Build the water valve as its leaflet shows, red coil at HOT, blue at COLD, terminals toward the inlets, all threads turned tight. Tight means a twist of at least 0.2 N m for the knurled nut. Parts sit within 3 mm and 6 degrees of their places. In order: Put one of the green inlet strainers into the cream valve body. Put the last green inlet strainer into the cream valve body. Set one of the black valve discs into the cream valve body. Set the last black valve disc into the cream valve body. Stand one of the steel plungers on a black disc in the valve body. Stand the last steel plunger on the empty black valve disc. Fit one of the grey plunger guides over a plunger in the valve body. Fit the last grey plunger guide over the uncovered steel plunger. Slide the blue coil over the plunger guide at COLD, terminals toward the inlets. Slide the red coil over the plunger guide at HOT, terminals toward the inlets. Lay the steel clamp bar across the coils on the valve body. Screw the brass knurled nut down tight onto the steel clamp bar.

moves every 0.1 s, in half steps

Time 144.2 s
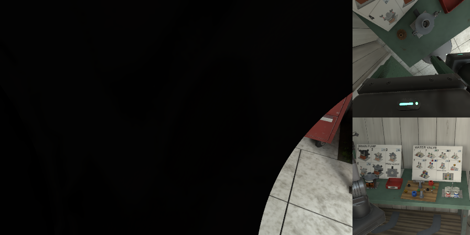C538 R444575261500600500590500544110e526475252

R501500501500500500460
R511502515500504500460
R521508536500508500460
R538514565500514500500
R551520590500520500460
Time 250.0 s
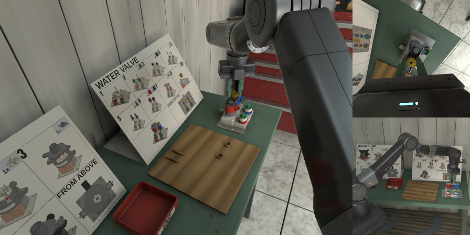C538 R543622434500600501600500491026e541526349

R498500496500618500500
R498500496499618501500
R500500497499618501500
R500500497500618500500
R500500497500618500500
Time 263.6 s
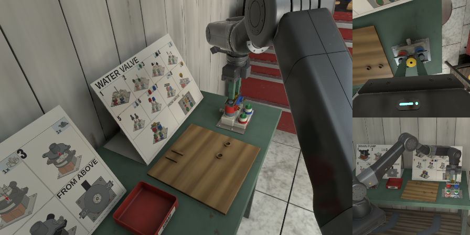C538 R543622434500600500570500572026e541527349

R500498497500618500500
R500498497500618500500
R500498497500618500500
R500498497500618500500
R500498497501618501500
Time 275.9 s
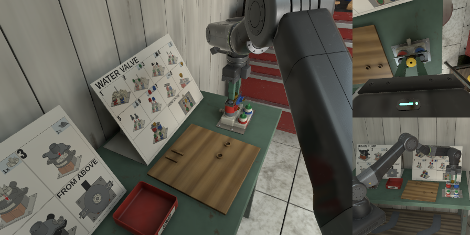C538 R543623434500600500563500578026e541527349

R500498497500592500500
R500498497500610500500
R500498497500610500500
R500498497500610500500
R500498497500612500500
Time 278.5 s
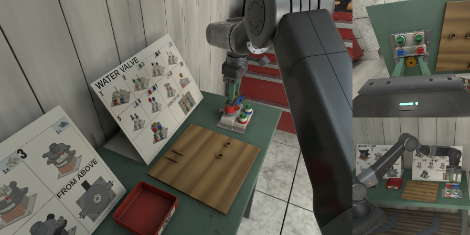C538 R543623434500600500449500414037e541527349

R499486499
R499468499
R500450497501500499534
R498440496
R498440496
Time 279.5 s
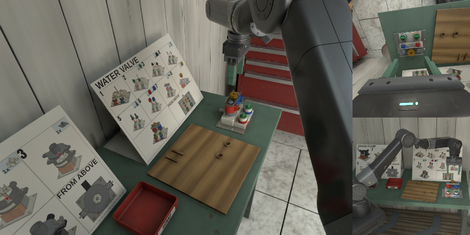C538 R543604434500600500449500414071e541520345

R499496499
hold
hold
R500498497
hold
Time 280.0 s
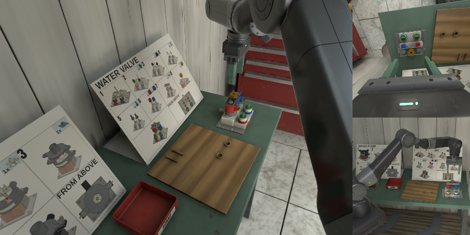C538 R543604434500600500449500414071e541520345

hold
hold
hold
hold
hold
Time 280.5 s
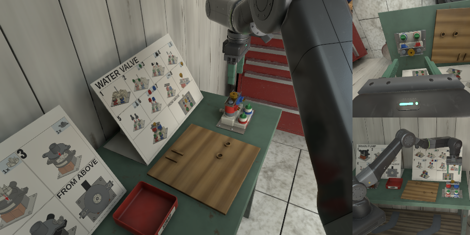C538 R543604434500600500449500414071e541520345

done
